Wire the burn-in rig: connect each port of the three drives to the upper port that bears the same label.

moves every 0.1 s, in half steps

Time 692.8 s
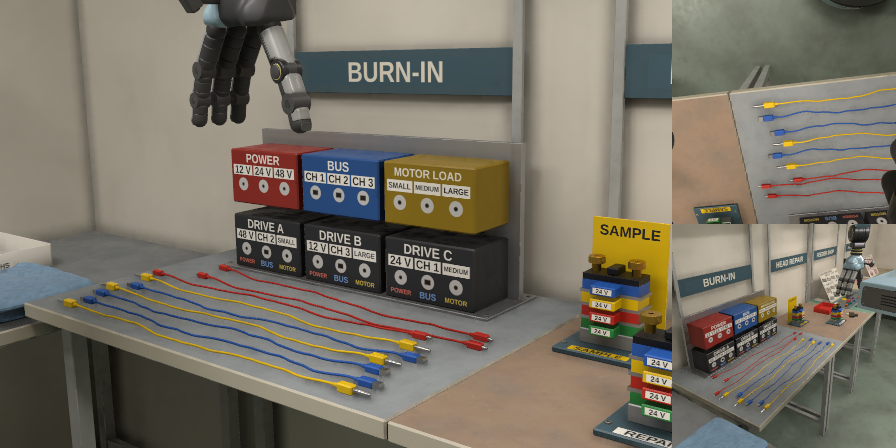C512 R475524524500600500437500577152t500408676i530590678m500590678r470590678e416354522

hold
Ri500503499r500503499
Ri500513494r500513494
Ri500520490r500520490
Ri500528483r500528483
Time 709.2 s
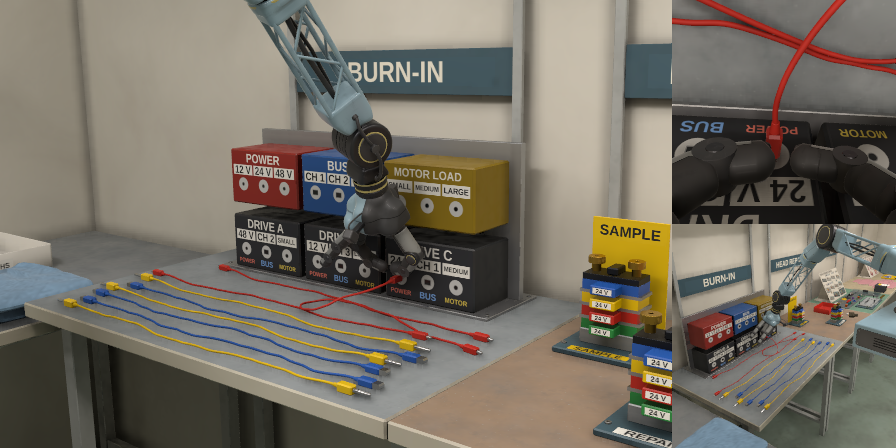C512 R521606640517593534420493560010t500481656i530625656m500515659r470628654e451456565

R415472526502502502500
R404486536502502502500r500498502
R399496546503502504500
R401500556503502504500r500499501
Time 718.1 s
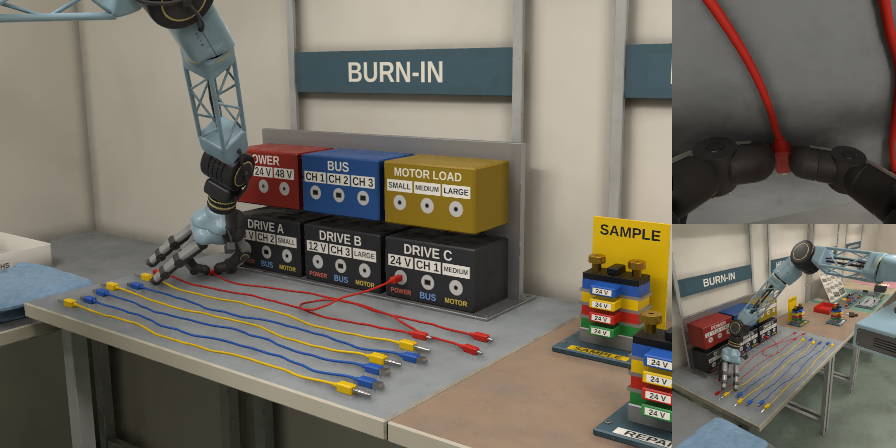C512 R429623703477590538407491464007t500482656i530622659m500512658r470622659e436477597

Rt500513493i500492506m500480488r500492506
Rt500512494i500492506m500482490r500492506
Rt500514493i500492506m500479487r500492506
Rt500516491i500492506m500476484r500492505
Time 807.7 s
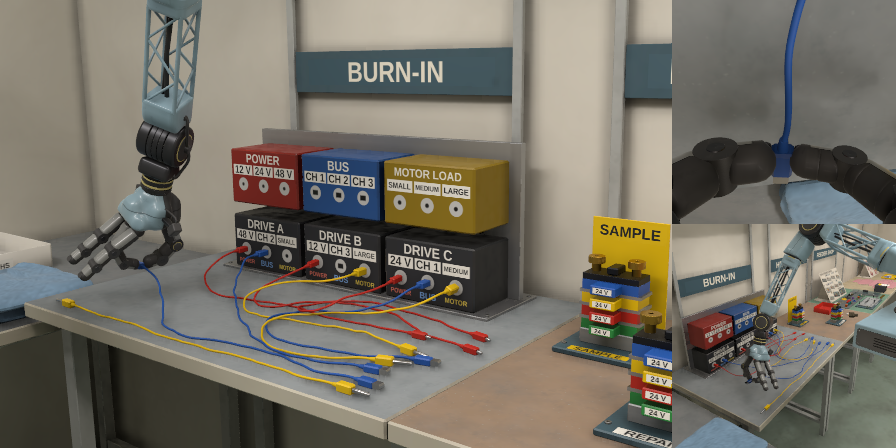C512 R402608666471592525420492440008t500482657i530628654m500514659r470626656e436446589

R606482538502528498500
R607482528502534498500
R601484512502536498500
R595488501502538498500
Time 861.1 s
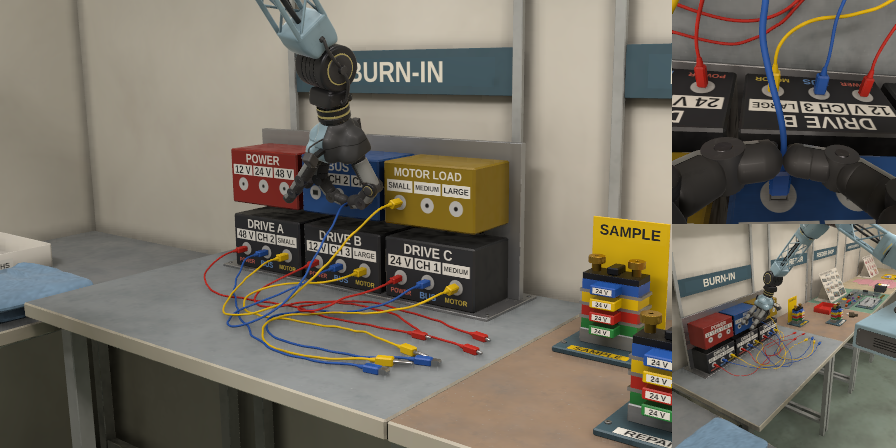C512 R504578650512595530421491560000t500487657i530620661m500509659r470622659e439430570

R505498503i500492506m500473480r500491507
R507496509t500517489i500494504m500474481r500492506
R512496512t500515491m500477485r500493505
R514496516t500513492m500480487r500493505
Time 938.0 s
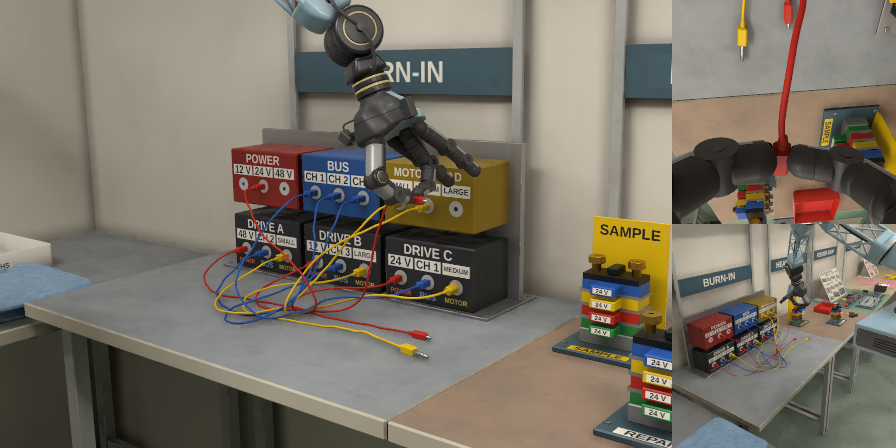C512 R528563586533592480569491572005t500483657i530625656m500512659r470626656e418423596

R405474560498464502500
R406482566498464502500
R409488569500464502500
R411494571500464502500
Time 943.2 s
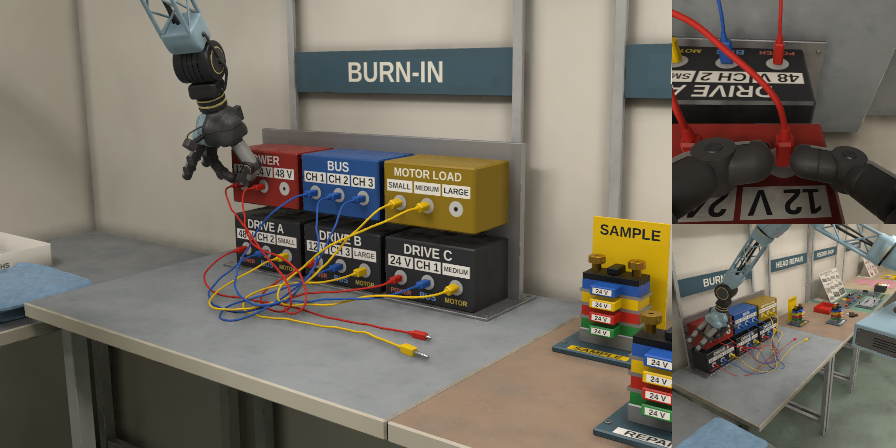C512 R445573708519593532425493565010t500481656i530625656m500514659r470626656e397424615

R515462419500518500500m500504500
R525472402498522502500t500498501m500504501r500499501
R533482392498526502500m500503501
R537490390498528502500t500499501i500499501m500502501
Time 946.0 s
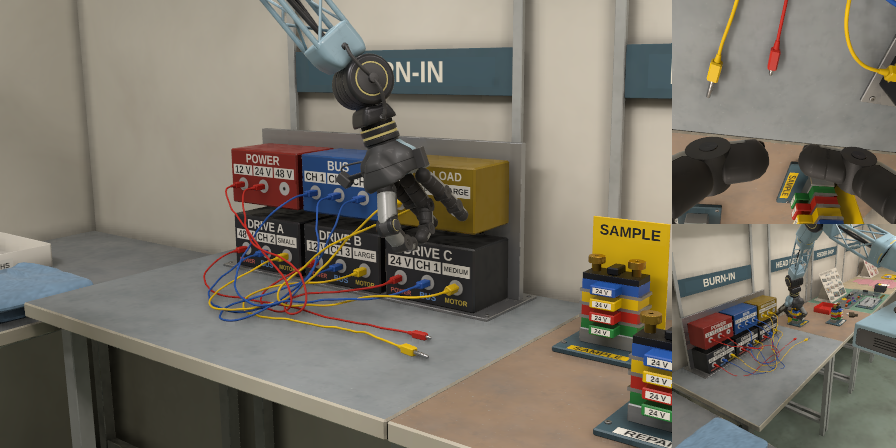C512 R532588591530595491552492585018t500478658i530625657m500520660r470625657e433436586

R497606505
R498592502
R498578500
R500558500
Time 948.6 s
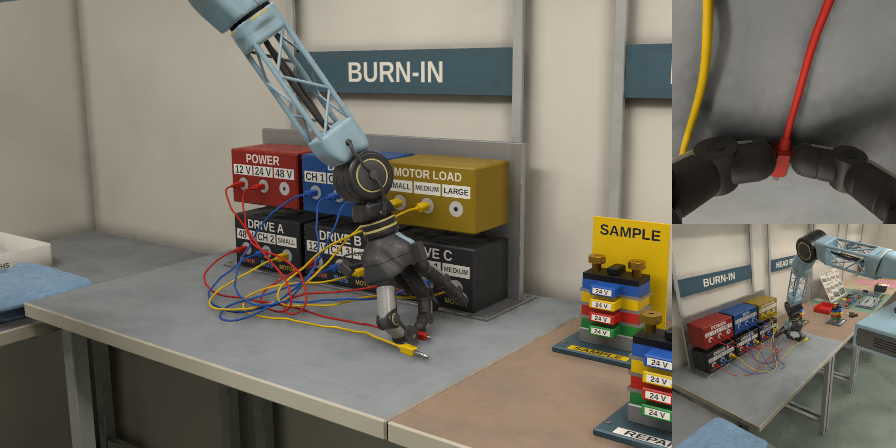C512 R531623592530595490554492584008t500483658i530624657m500514660r470625657e440465590

Rt500514490i500493506m500475482r500493506
Rt500516490i500492506m500474482r500492506
Rt500516491i500492506m500475485r500492506
Rt500512494i500492506m500480489r500492506
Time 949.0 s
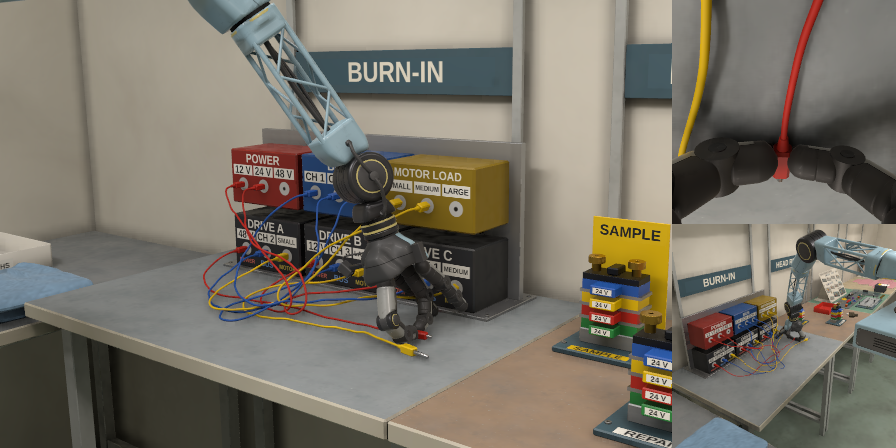C512 R531623592530595490554491584006t500484656i530617663m500512658r470616664e440465590

Rt500511495i500492505m500483491r500492505
Rt500513493i500492505m500480488r500492505
Ri500513490r500514489
Ri500516487r500515489
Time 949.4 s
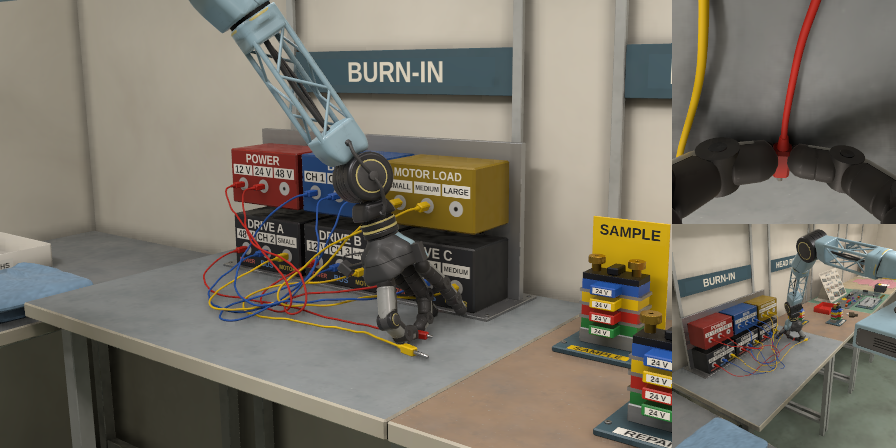C512 R531623592530595491554491584005t500484657i530616664m500513659r470610668e440465590

Ri500515486r500514490
Ri500506494r500507494
Ri500499500
Ri500497503
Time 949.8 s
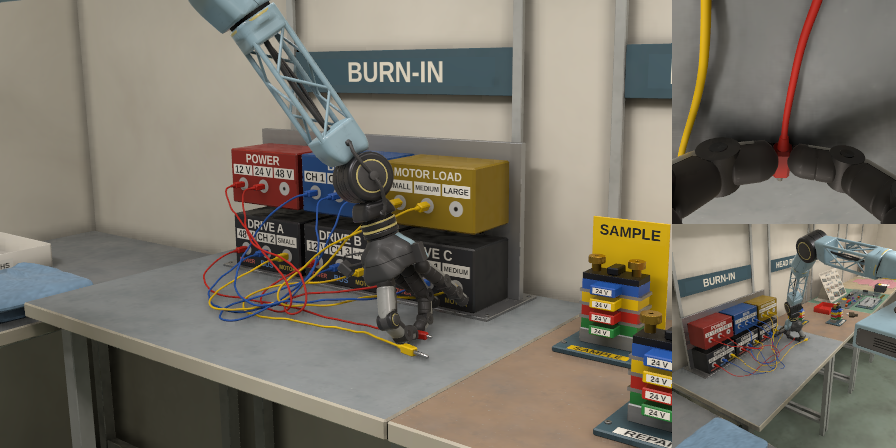C512 R531623592530595490554491584005t500484657i530629652m500513659r470625656e440465590

hold
hold
hold
hold
R500480500
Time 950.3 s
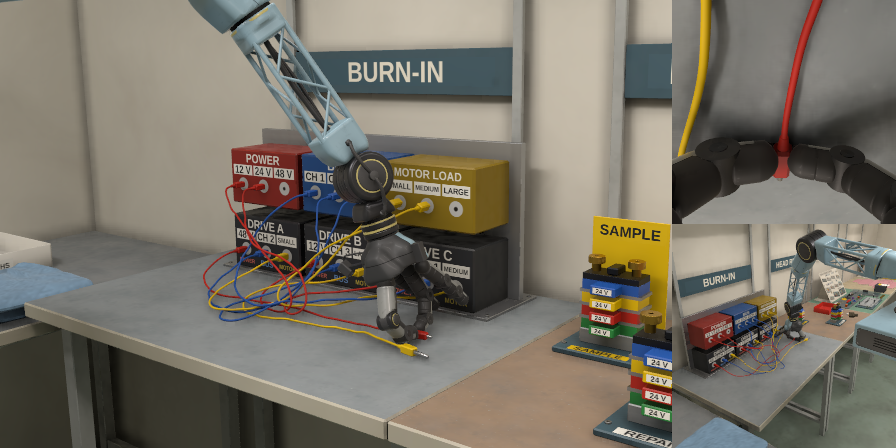C512 R531623592530595490554492584005t500484657i530626655m500512659r470626655e440465590

R500456500
R500426500
R498412498
R500398500
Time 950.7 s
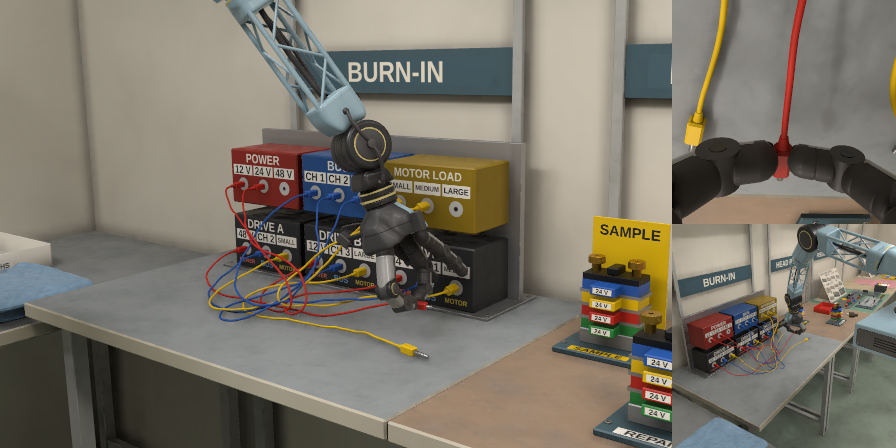C512 R531610592531595490554491584005t500484657i530626655m500512659r470626655e438454590

R500392500
R500388500e469416496
R500386498e467418495
R498388500e466420491
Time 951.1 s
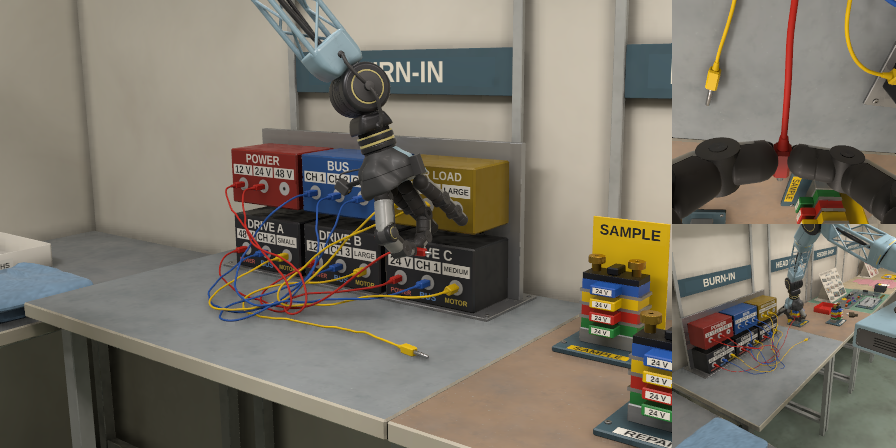C512 R531585592531595490554491584005t500484657i530626655m500512659r470626655e432436588

R496388501e464422489
R485392506500496500500e460420487
R470400514500488500500e456418486
R448426531498478502500
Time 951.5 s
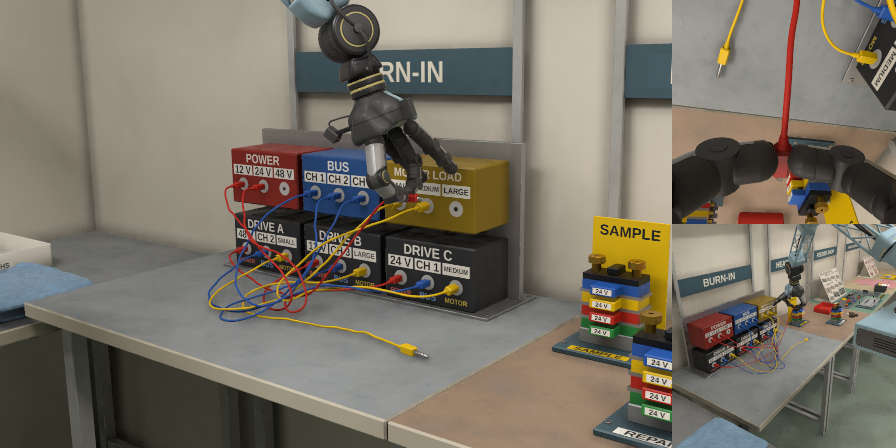C512 R528565593531595492551490586005t500484657i530626655m500512659r470626655e424419585

R430456548498468502500
R422482561498462502500
R420490566500462502500
R422494565500462502500
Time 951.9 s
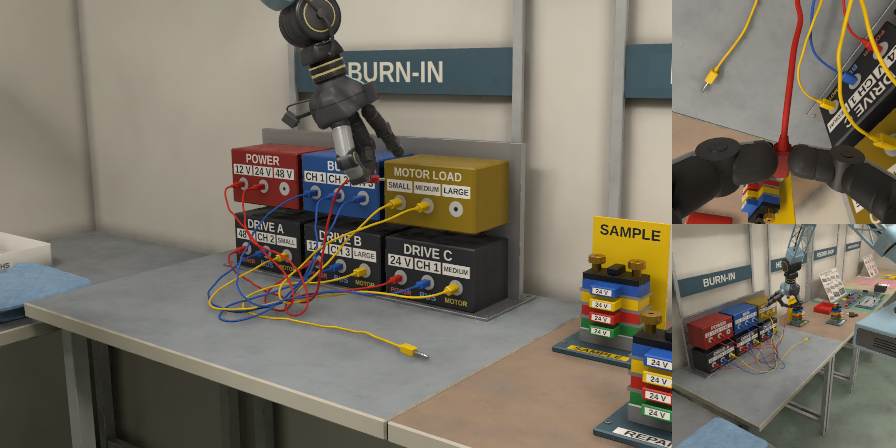C512 R510559606532595500525491597005t500484657i530626655m500512659r470626655e415407583

R424496565500462500500
R425500567498462500500
R423502569500462502500
R425504571500462502500
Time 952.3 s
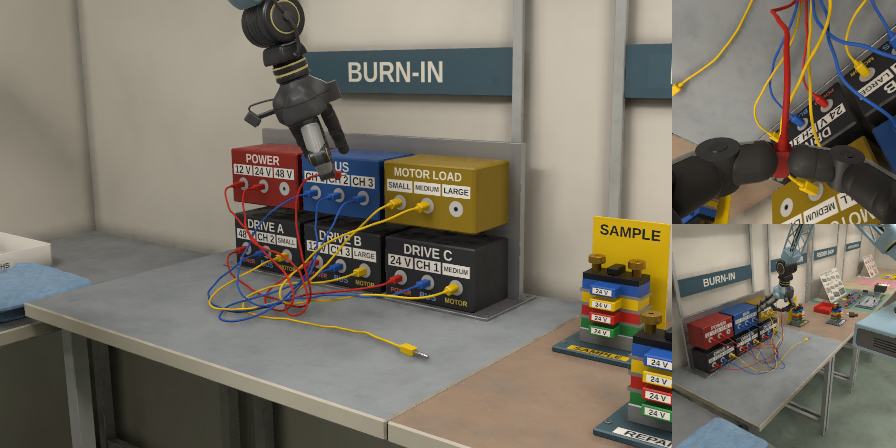C512 R494559621530595508497492600005t500484657i530626655m500512659r470626655e410402583

R431504570500462502500
R432506576500462502500
R434510580500462500500
R439512583500462500500
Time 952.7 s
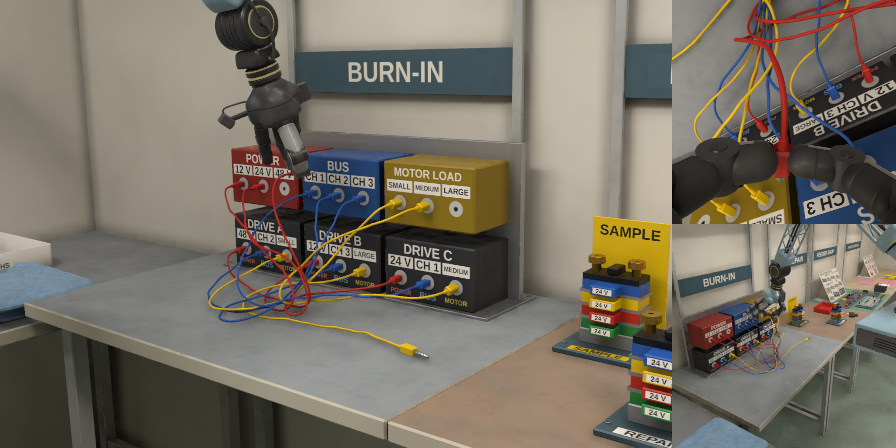C512 R482560635528595515474492596005t500484657i530626655m500512659r470626655e407400584

R441516587500462502500
R446518590500462502500
R450520594500462500500
R455522599500462500500
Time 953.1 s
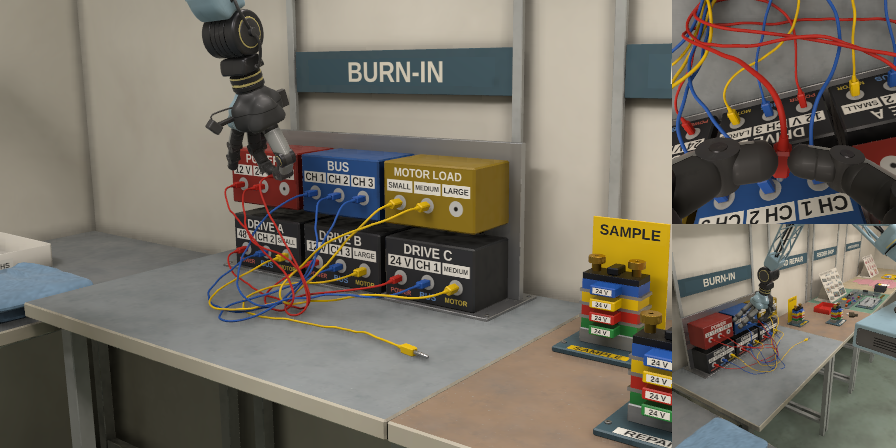C512 R469564656522595522446493584005t500484657i530626655m500512659r470626655e408404588

R457528599500464500500e512540531
R466530592500468500500e514544530
R473530584500472502500e518548528
R484530571502476502500
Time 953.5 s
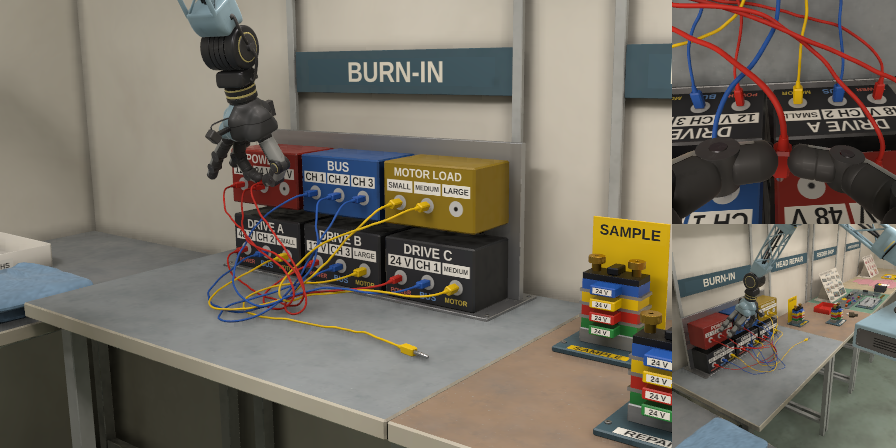C512 R462570675516596525428493569005t500484657i530626655m500512659r470626655e411413595

R492532558502482500500
R500530540502488500500
R502524528
R504512514
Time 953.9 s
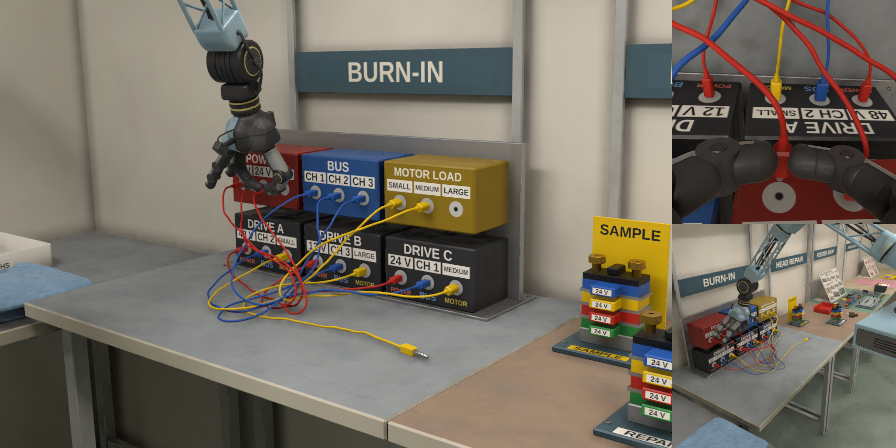C512 R462576683513595527423493564005t500484657i530626655m500512659r470626655e414422598

R503504504
hold
hold
R507498505500498500500
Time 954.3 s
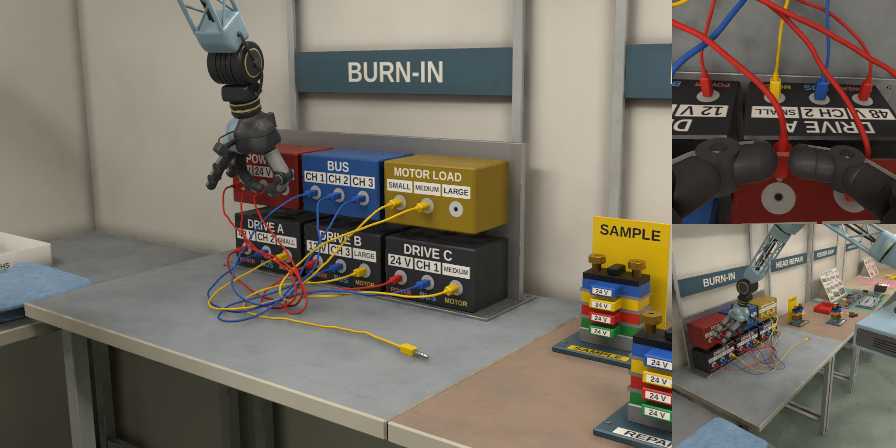C512 R462577683514595527423493564005t500484657i530626655m500512659r470626655e414422599

R512498512
R514500516500498500500
R514500516500498500500
R514498516
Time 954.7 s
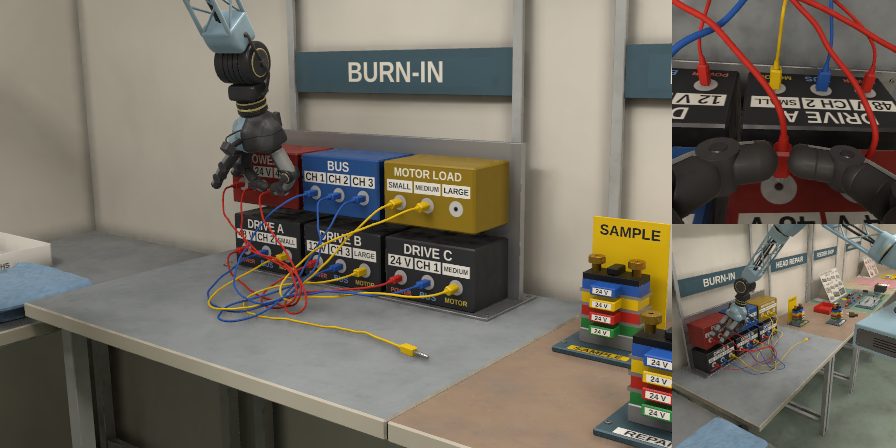C512 R465576686513595527422493563005t500484657i530626655m500512659r470626655e416425599

R514498516500498500500
R516500516500496500500
R516500516500496500500
R519498518502496498500i500499501
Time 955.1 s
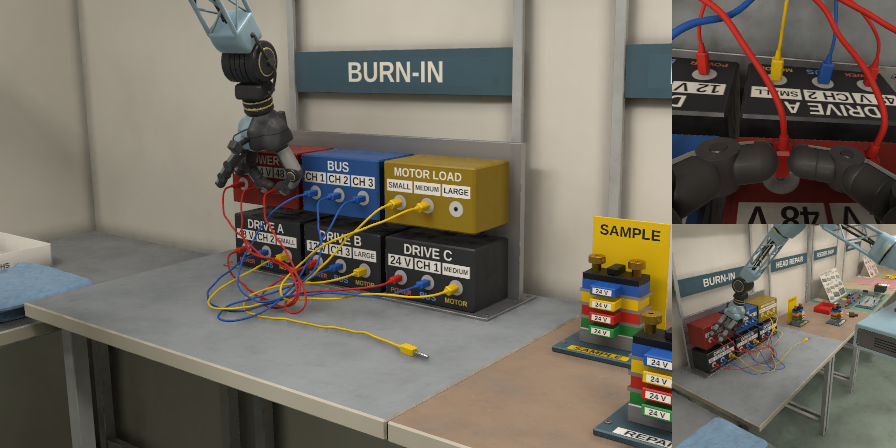C512 R468576688512595527420493560005t500484657i530626655m500513659r470627655e418428599

R519500522502496498500r500499501
R519500520r500498502
hold
Rr500497503
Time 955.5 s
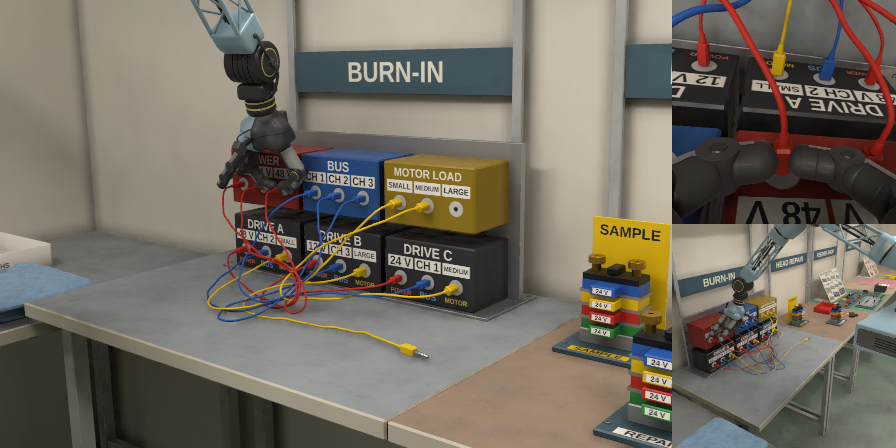C512 R469576689512595528418493557005t500484657i530625656m500513659r470627655e419429598

Rr500496504
R510500513t500510495m500484491r500497503
R505500507t500503498m500494497r500499500
R500500500t500499500m500499500
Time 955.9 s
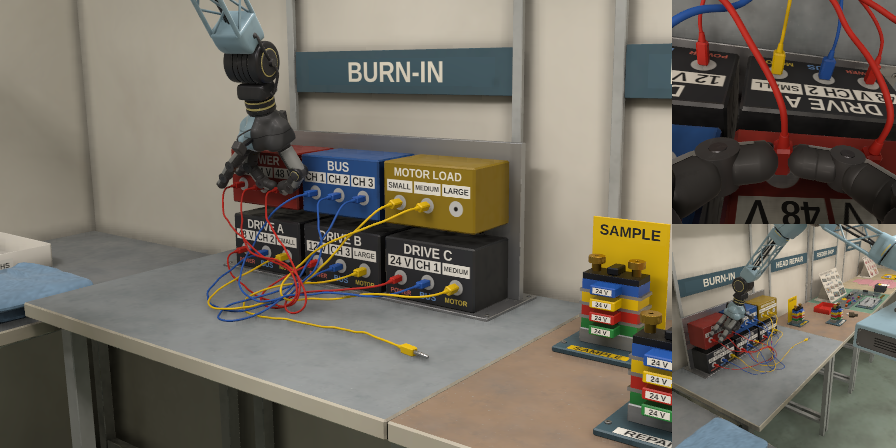C512 R468576689512595529418493557006t500483657i530625656m500513659r470626656e420428598

R493502493500506502500m500501500r500499501
R488502486t500499500r500498502
R485506482500506502500m500501499r500498502
R484506486t500498499m500502499r500503497
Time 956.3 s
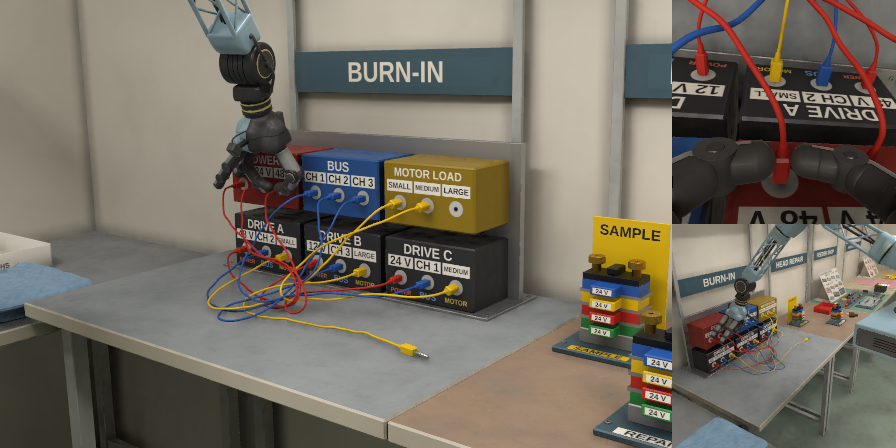C512 R466577687512595530420492559009t500482657i530625656m500515659r470623659e419426597

R489506491500504502500t500497500r500504496
Rt500498500m500502500
Rt500499501m500502501r500503497
hold
Rt500502501m500500501r500501499
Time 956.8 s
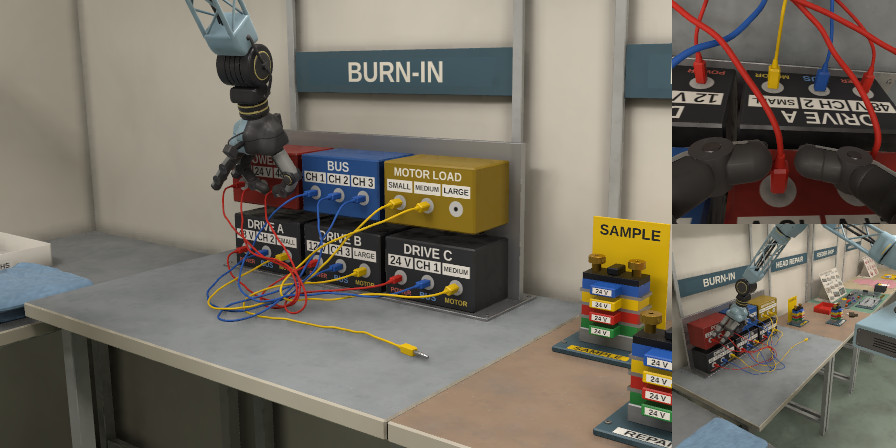C512 R465577686512595529421491560014t500480657i530625656m500517659r470624658e419426597

Rt500505501m500496501
hold
Rt500505500m500495500
Rt500499500m500495500
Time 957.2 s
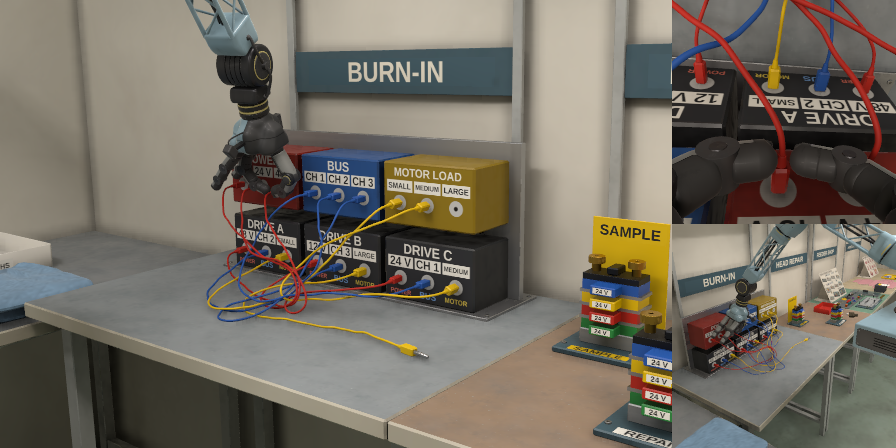C512 R465577686512595529421491560006t500484658i530625656m500514660r470623659e419426597

Rm500495500
Rm500495500
Rt500504498i500498502m500495497r500501499
Rt500512493i500494505m500485489r500498501
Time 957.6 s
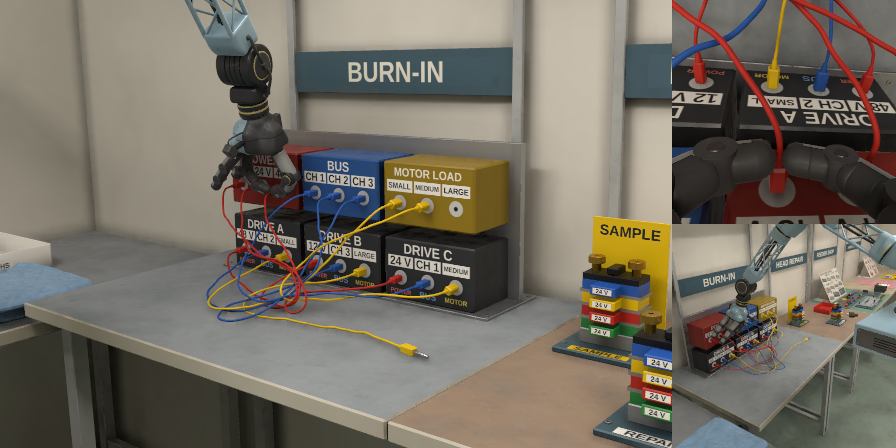C512 R465577686512595529421491560003t500482658i530625657m500509660r470622659e419426597

Rt500520489i500493506m500475481r500495504
R500500500t500521487i500492506m500474480r500493506
R503498506i500492506m500474481r500494504
R507496509t500520487i500492506r500495504
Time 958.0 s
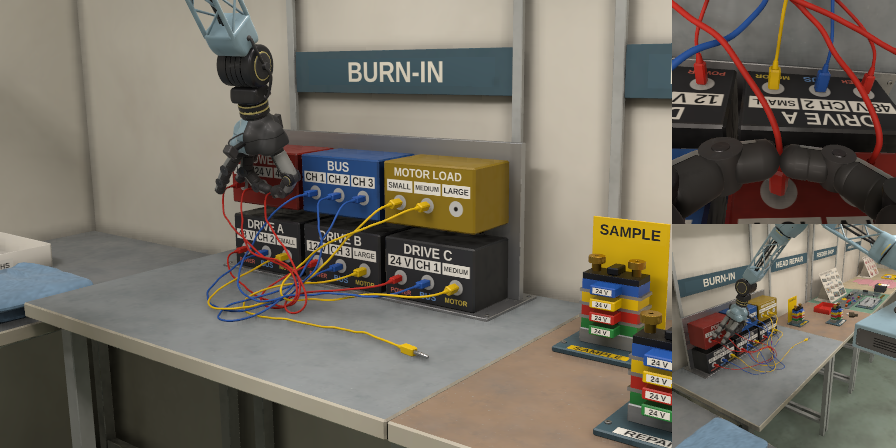C512 R465578686512595529421491560000t500485658i530616664m500507658r470615666e419426597

R512496514i500492505r500494504
R515494518i500492505m500474481r500492505
Ri500492505m500473481r500494504
Ri500492505r500494504
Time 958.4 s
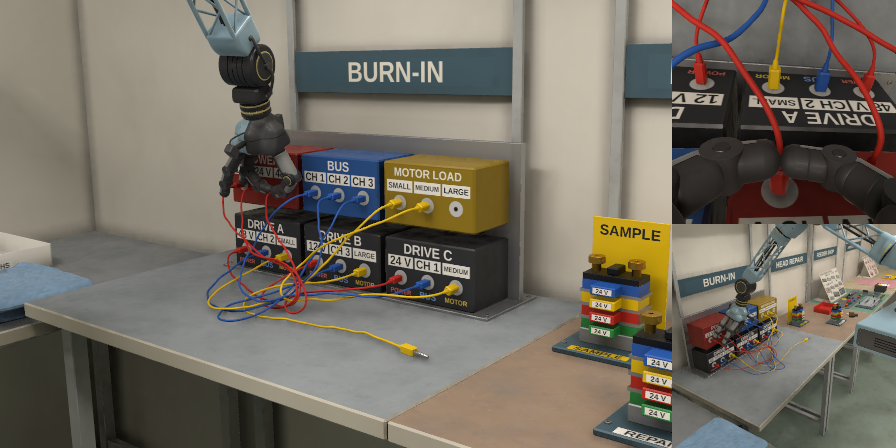C512 R466578686511595529421491560000t500485658i530608669m500507658r470609669e420427597

Ri500492505r500494504
Ri500491504r500495503
Rr500497502
hold
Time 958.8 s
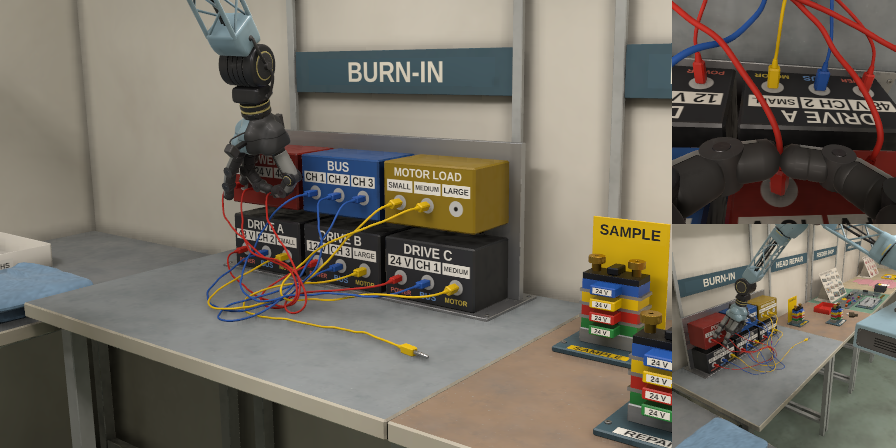C512 R466578686511595529421491560000t500485658i530596675m500507658r470607671e420427597

R510496513t500519487m500474482r500499501
R505498505t500512492i500510496m500485490r500505496
R500498500t500499498i500522487m500502498r500507495
R500500498t500492500i500521487m500512501r500514489
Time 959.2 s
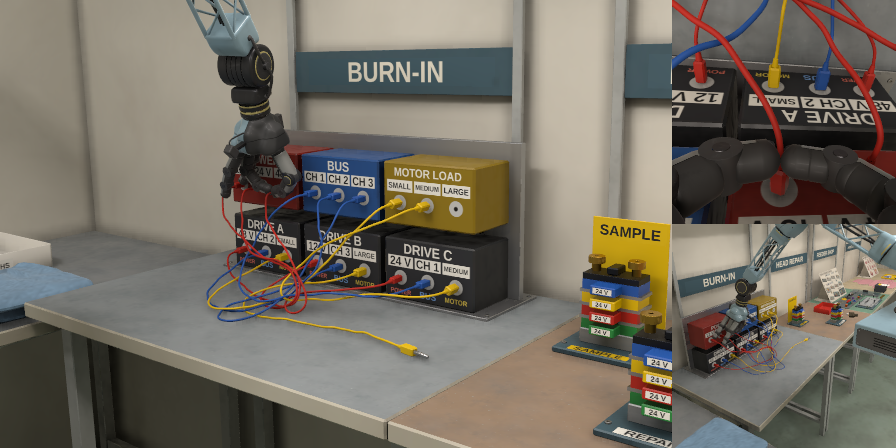C512 R466578686512595529421491560000t500485658i530605671m500508658r470608670e419426597

R497494496t500491501i500516489m500513502r500515488
R495478491t500492501i500511492m500512503
R493458479500504500500t500497500i500507494m500505501r500509492
R491448453500510500500m500501500r500508493
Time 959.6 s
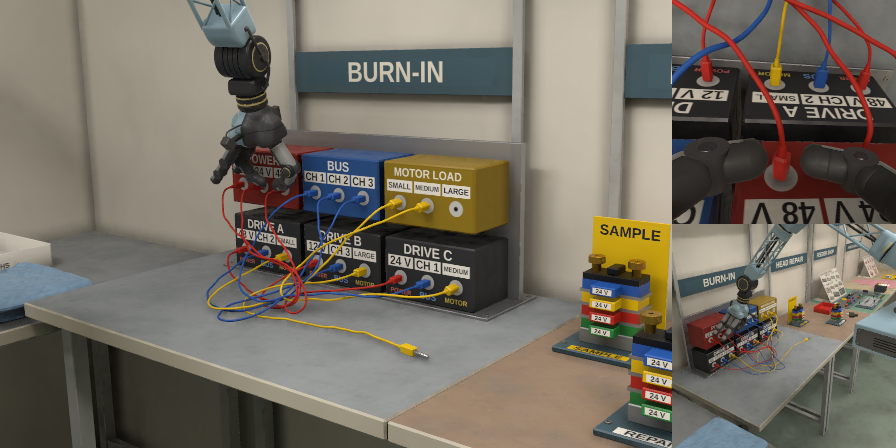C512 R465572683513595529422491562021t500477658i530623659m500521660r470620661e418422595

R494452430500518500500i500501499r500505496
R508468414502528500500i500505496m500499500r500505496
R521486406500536500500i500505496r500502498
R534498408500540500500r500501499
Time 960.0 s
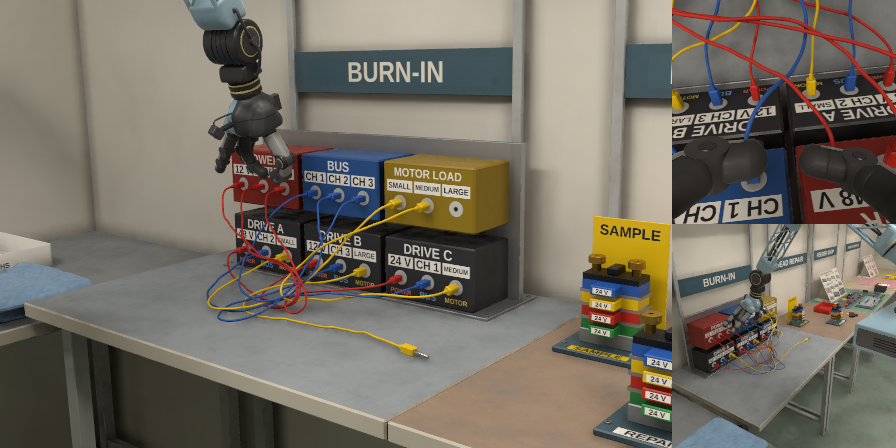C512 R467566665519594527436491577020t500477658i530625657m500520660r470624658e413410589

R539500416500540498500
R543500419500540498500r500502498
R546498421500540498500
R546500423500540498500
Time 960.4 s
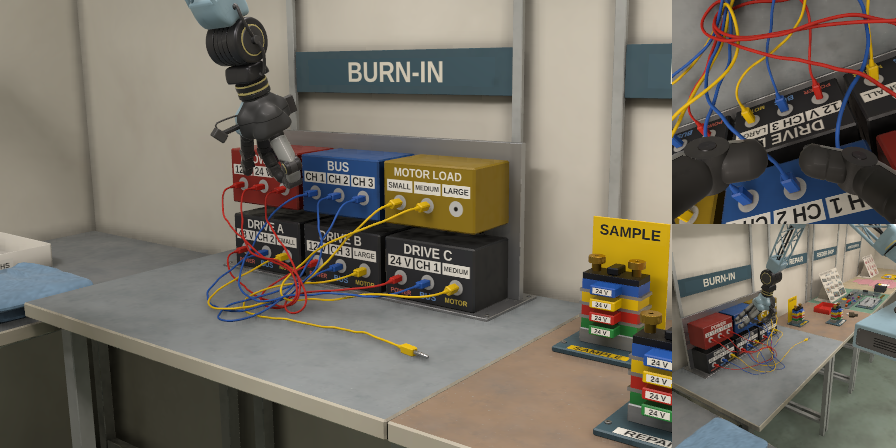C512 R476566649527594521461490592020t500477658i530624658m500520660r470623659e409406589

R546500425498540498500
R548498425498540498500
R548498427500540498500
R548500425500540498500
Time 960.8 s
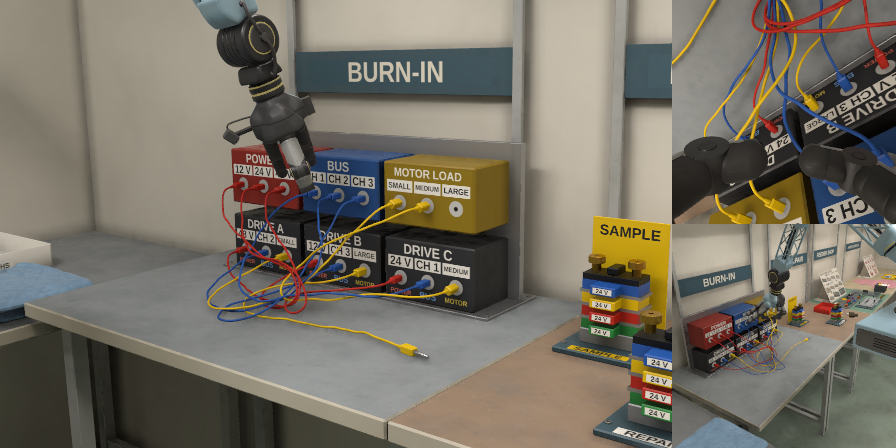C512 R486566633532594513488491599020t500477658i530624658m500520660r470623659e407405590

R548500425500540498500
R548500427498540498500e493512521
R549500429498540498500e495516523
R549502429498538498500e499520520
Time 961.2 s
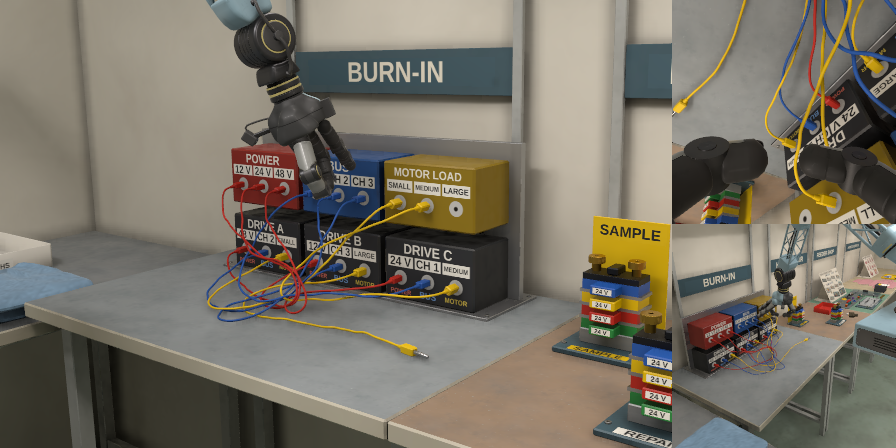C512 R497566618535593502517491598020t500477658i530624658m500520660r470623659e407407593

R550502426500538498500e504522518
R550502424500540498500e506524517
R550502426498540498500
R549504429498540498500
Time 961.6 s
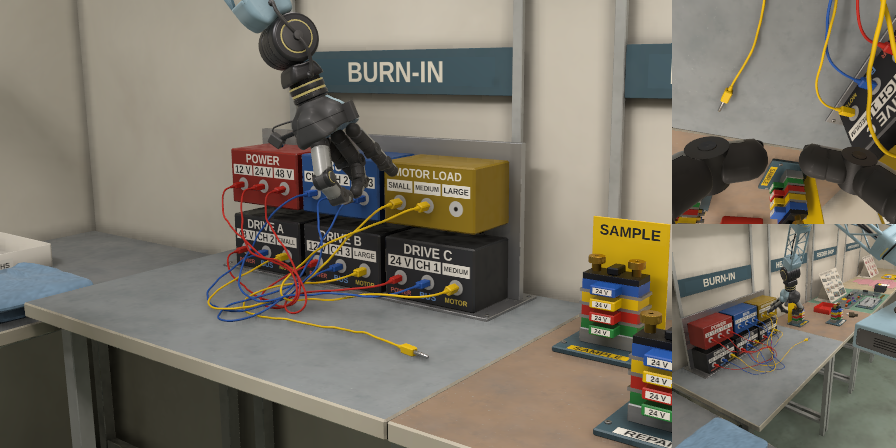C512 R507566602535593492544491589020t500477658i530623658m500520660r470623659e409412596

R549504429498540498500
R550506424498540498500
R550508424498538498500
R550514424500538498500
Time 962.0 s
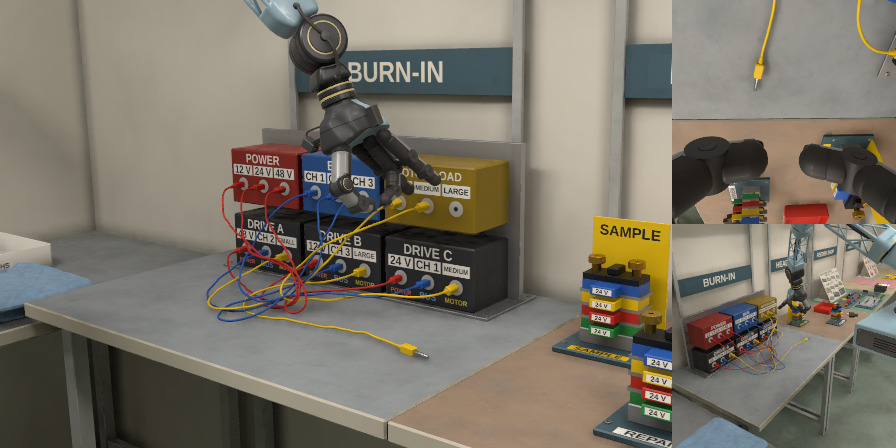C512 R517568586532593481567491574020t500477658i530623658m500520660r470623659e413419598

R547526429500538498500
R540554436498534498500
R528584452498524498500
R515606474498512500500
